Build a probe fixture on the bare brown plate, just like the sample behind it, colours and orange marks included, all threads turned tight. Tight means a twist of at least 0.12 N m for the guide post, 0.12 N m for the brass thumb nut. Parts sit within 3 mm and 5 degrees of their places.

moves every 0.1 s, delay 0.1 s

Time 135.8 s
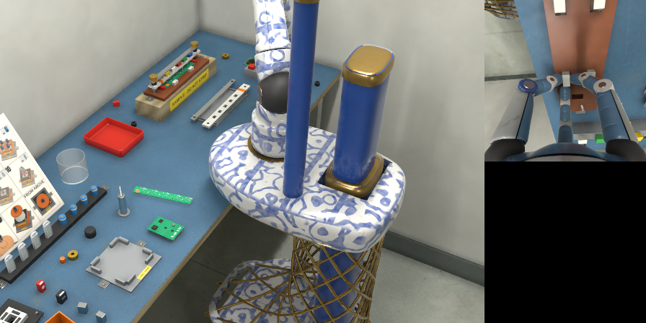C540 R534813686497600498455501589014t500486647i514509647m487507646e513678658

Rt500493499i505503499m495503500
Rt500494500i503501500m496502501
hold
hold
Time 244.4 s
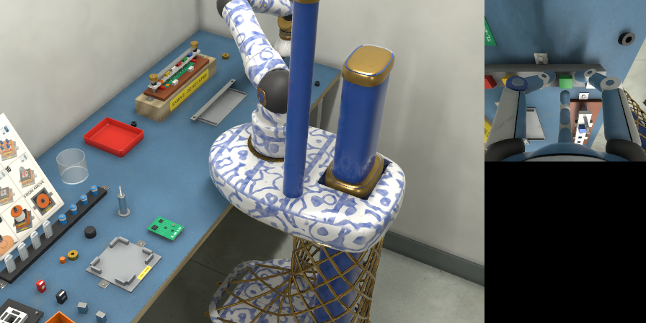C540 R537808732500600500551500414035t500474647i522513647m478512647e493713672

hold
Rt500506500i496497500m505497500
Rt500506500i496497500m505497500
Rt500501500i499500500
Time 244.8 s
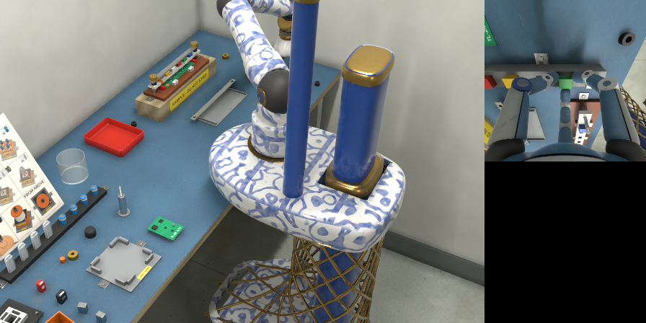C540 R537808732500600500551500414025t500480647i519511647m483510647e493713672

Rm505497499
Rt500503499i497498499m502499499
Rt500507497i493495497m505497497
Rt500511496i489493495m509495495
Rt500511495i487492494m511493494
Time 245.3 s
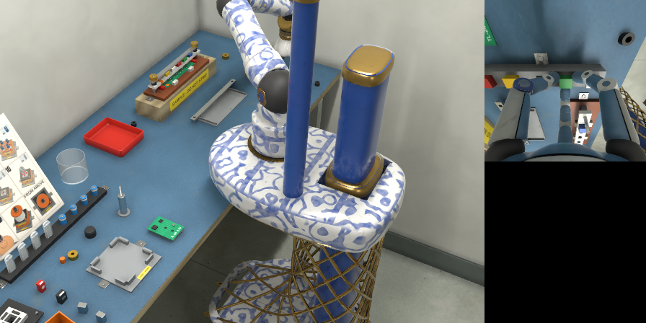C540 R537808732500600500551500414021t500482647i518511647m486508646e493713672

Rt500508497i491494496m507496497
hold
Rm506496497
hold
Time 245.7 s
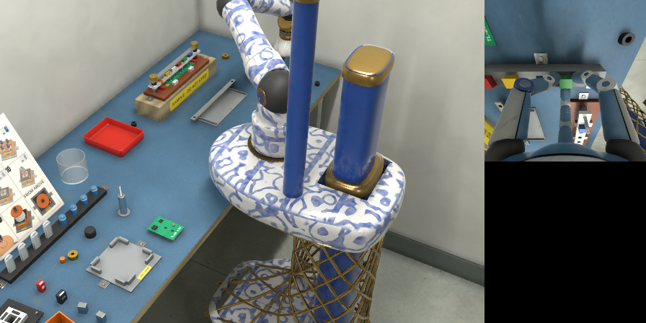C540 R537808732500600500551500414020t500482647i517511647m486508646e493713672

R500499500
R500495500
R500489500
R500482499
R499476496
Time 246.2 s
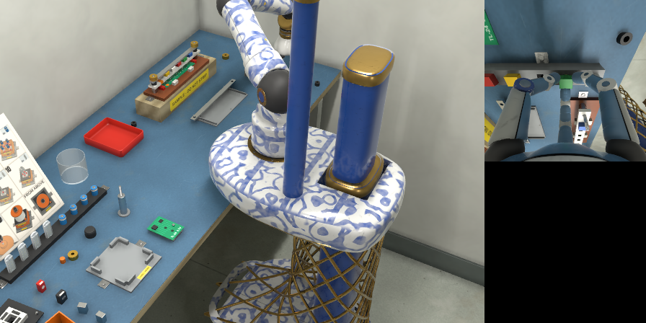C540 R537805732500600500551500414020t500482647i517511647m486508646e493710671

R497474485e489480488
R494475474e482475482
R492477463500500500500i491492496m507496497e480471477
R491479457500500499500t500509497i490491495m508495496e479469472
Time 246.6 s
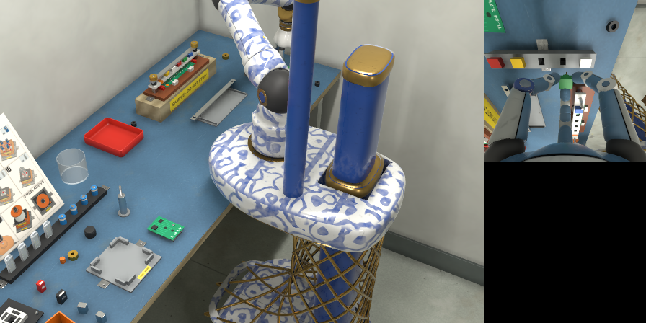C540 R535795724500600501551501414020t500482647i517511647m486508646e487700664

R490480454500500499500t500510496i489491494m510494495e479469469
R489481453i488491494e482471468
R489488454e484475469
R488499457500500500500e486482473
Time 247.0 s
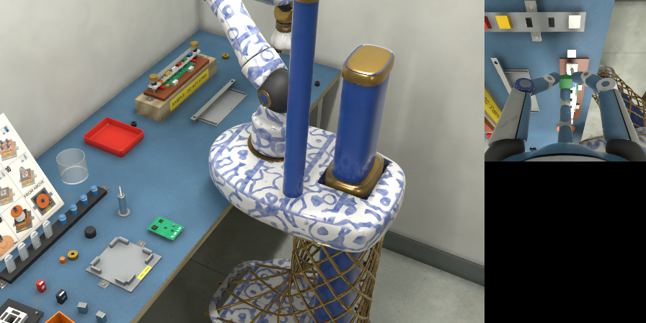C540 R532787705501600502551502414020t500482647i517510647m487508646e479687650

R487515465500501499500e487492482
R488527473e489502492
R490527482
R493520488500500500500
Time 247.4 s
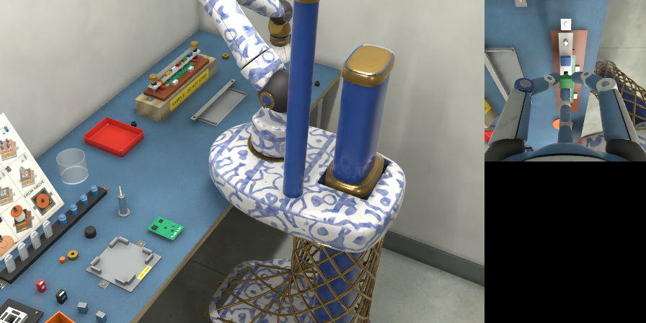C540 R527794691501600503550502414020t500482647i517510647m487508646e475686646

R497511493
Rt500508496i492492495m506497497
hold
hold
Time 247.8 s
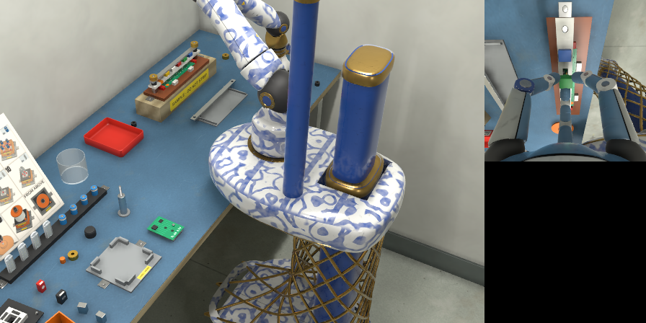C540 R526798689501600503550502414020t500482647i518510647m487508646e475686646

R500501501t500508497m505496497
R500504501
R499509501
R499511500
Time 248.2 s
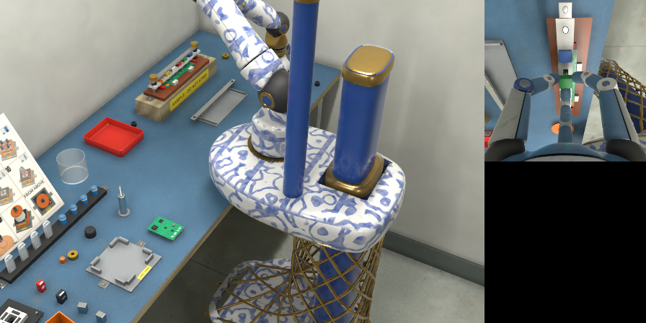C540 R526799689501600503550502414020t500482647i518510647m487508646e475687647

R500510500
R500508500
R500506500501501500500
R500505500
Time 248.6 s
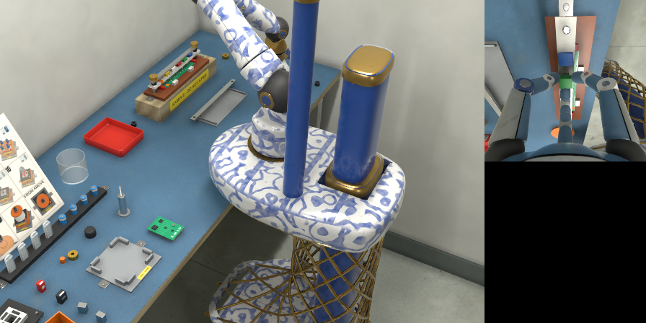C540 R525803689501600503550502414020t500482647i518510647m487508646e475689649

R500504500
R500503500
hold
hold
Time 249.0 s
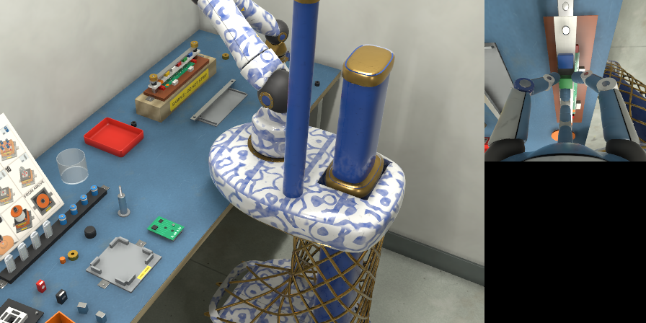C540 R526805689501600504550503413020t500482647i518510647m487508646e475690649

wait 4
R500501500t500507497i493495497m503498498
Rt500502499i498498499m501499499
Rt500499500i501500500m499500500
Rt500498500i501500500m499500500
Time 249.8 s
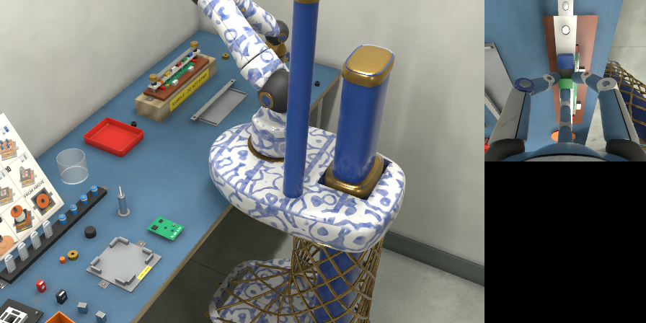C540 R526805689501600504550503413022t500481647i518511647m486508646e475690650

Rt500498500i502500500m498501500
Rt500498500i502501500
Rt500494499i505503499m494503500
Rt500493499i506503499m493504500
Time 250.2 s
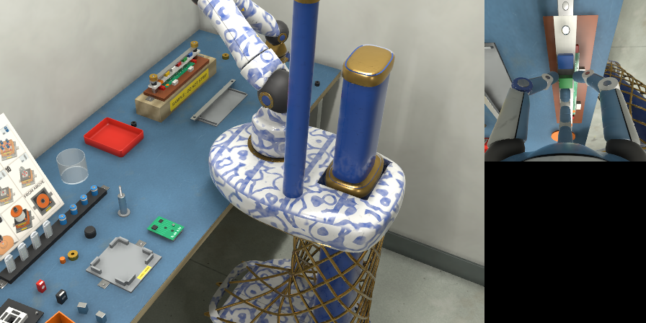C540 R526805689501600504550503413026t500479647i520511647m484509646e475690650

Ri503502500
Rt500498500
Rm498501500
Ri499500500
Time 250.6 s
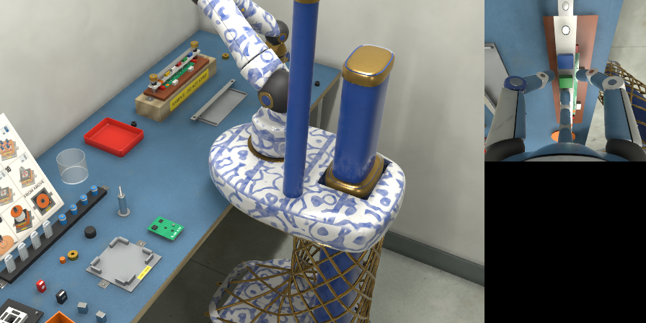C540 R526805689501600504550503413038t500472647i524514647m478513646e475690650

Rm499501501
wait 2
R500494500
R500488502
R497483510
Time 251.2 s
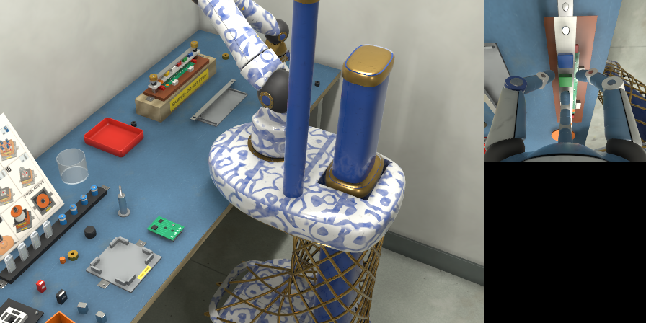C540 R525803689501600504550503413039t500473647i524514647m476514647e475689648

R495480520499500500500m501499500
R492484532t500504499i495497498m505497498
R489492542499500500500t500501500i499499500m501499500
R487498547e499522517
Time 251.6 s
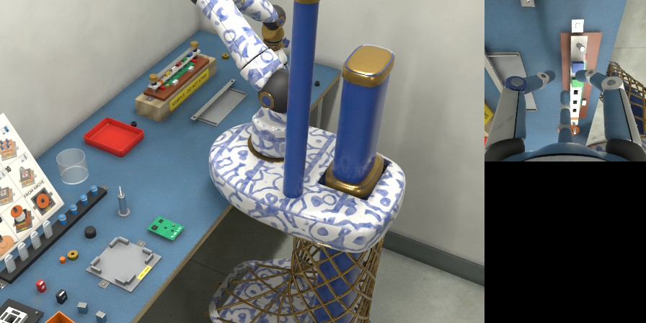C540 R523797699501600503550502413034t500474646i522513646m479512646e475689648

R487499548e501524519
R487500548500501501500
R488500548500501501500
R487500548
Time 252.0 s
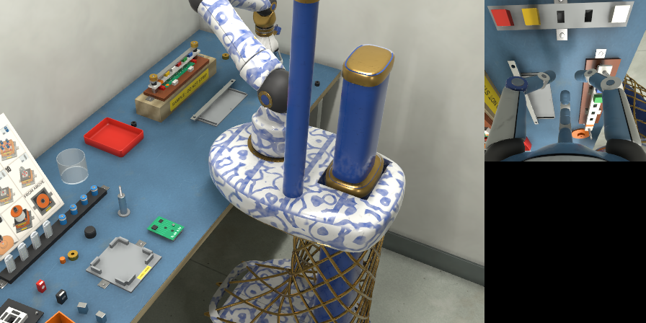C540 R516796722501600501549500413036t500474647i522513647m478513647e476701658

R487500548500500501500
R487502548
R488503546
R490504536501501501500
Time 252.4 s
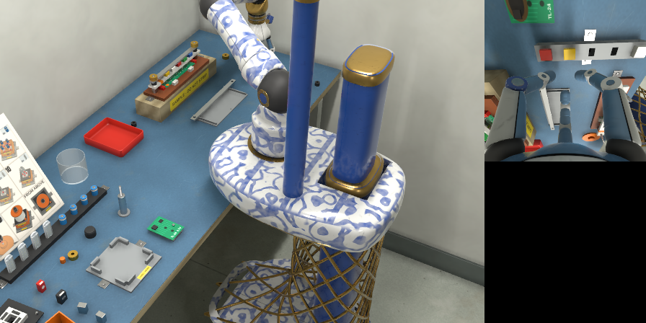C540 R510797741501600499549499413036t500474647i522513647m478513647e484712668

R494505525
R497504514
hold
hold
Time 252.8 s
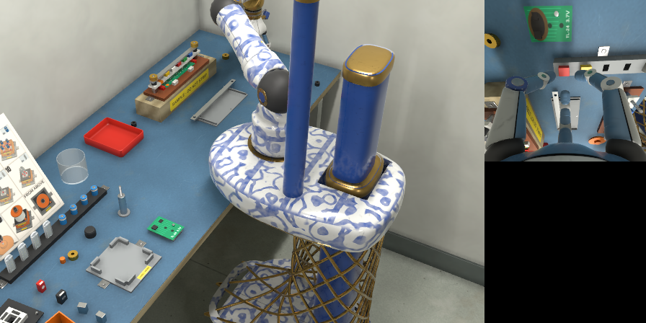C540 R508798748501600499548499412036t500474647i522513647m478513647e489718672

hold
R500503500500499501500
R499508500500498501500
R499513500500497500500
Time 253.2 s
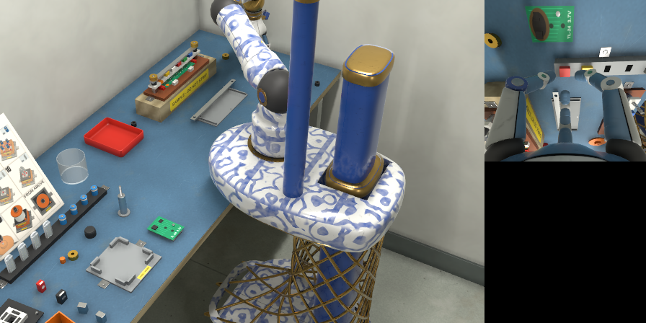C540 R508800748500600500549500413036t500474647i522513647m478513647e489718672

R499515500500497500500
R499516500
R500515500501499500500
R500511500
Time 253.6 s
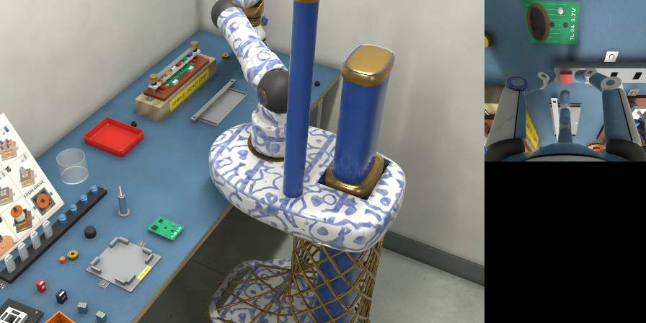C540 R507806748500600500552500414036t500474647i522513647m478513647e489721672

R500506500
R500503500500500500500
Re499503500
hold
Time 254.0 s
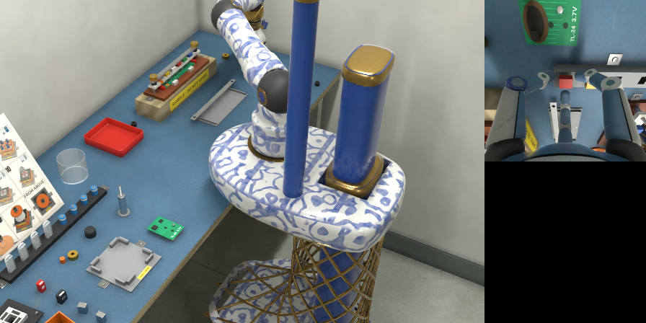C540 R507808748500600500552500415036t500474647i522513647m478513647e489723673

Rt500503500i498499500m503498500
Rt500505500i496498500m505497500
Rt500505500
Rt500505500i496498500m505497500
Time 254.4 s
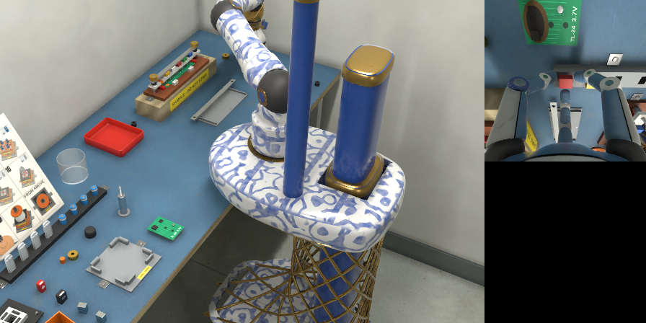C540 R507808748500600500552500415028t500478647i520511647m482511647e489723673

Rt500505500i496498500m505497500
Rt500505500i496497500m505497500
Rt500499500i500499500m505497500
R500500500t500503498i496497498m504498497
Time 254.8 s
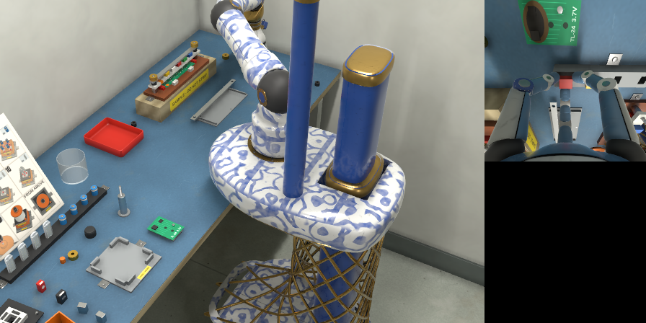C540 R507808748500600500552500415023t500481647i518511647m485508648e489723673

Rt500507497i492495496m508496495
Rt500510496i489494495m510495494
Rt500507497i491495496m507496496
Rm506496497
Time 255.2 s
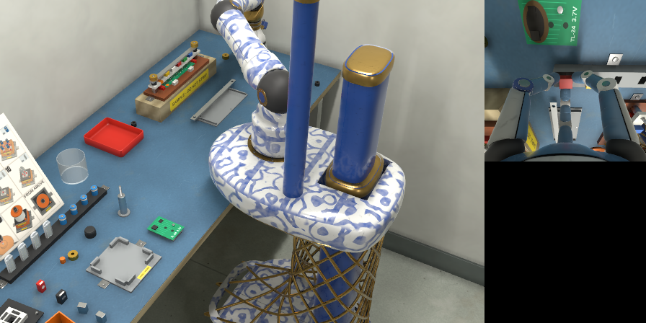C540 R507808748500600500552500415020t500482646i518511647m487508646e489723673

hold
hold
R500494500
R500487500
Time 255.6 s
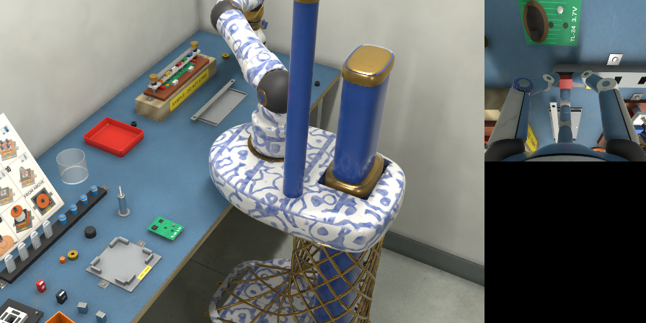C540 R507808748500600500552500415021t500482646i518511647m486508646e489722673

R500480498
R500476494
R502477481
R504482467e477472480
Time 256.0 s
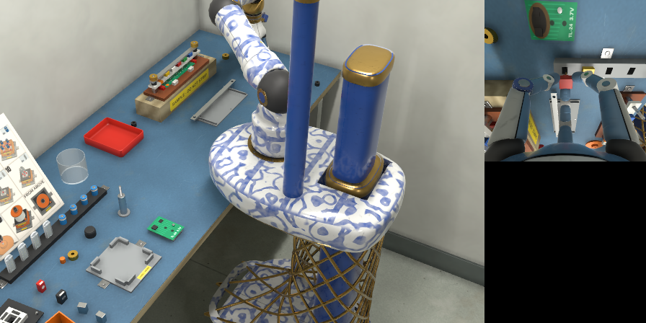C540 R508799745500600501552501415021t500482646i518511647m486508646e486715669

R505489454e472471474
R506495447t500507497i490493495m508495496
R506499445t500508496i489492494m509494495
R507500445499500499500t500509496
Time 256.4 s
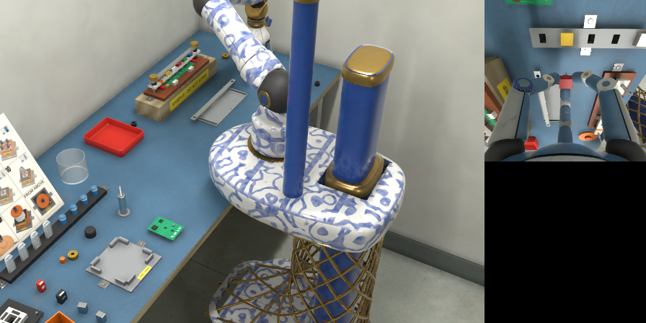C540 R511796724499600502552502415020t500482646i517510646m486508646e476702658

R507500445
R507500445e487477473
R507500446499501499500
R507500446
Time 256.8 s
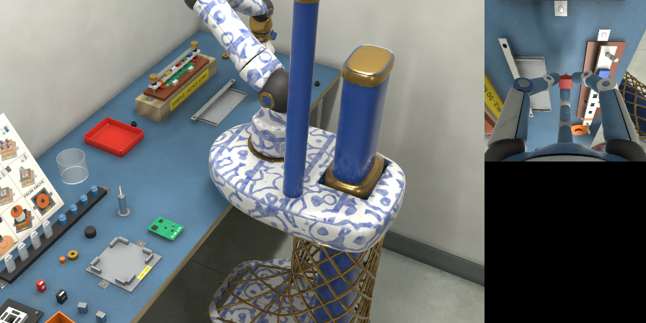C540 R514796702500600502552502414020t500482646i517510646m486507646e471691646

R509500448500500499500
R512501452500500499500
R514504467500501499500
R513506483
